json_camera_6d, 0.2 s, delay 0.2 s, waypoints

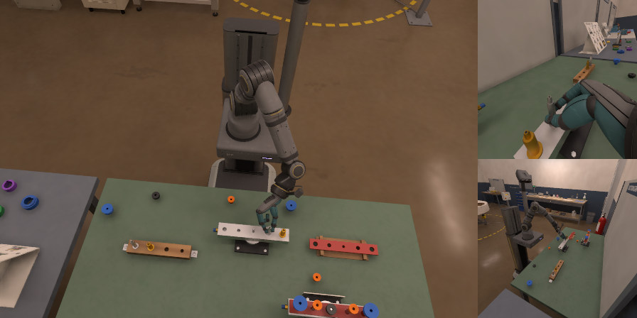R 98 232 1033, 13 98 14, -99 14 -9, 2, tips 13 29 105, 13 48 106, 6 38 55. Base. Camera 1109, 1 -54 -84
{"arm": {"position": [0.098, 0.232, 1.033], "rotation": [0.109, 0.124, -0.986, -0.986, 0.139, -0.092], "gripper": 0.002, "thumb": [0.013, 0.029, 0.105], "index": [0.013, 0.048, 0.106], "middle": [0.006, 0.038, 0.055]}, "base": [0.000, 0.000, 0.000]}

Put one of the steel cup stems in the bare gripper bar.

{"arm": {"position": [0.098, 0.235, 1.038], "rotation": [0.109, 0.125, -0.986, -0.986, 0.140, -0.092], "gripper": 0.000, "thumb": [0.014, 0.037, 0.103], "index": [0.015, 0.040, 0.104], "middle": [0.006, 0.038, 0.055]}, "base": [0.000, 0.001, -0.001]}
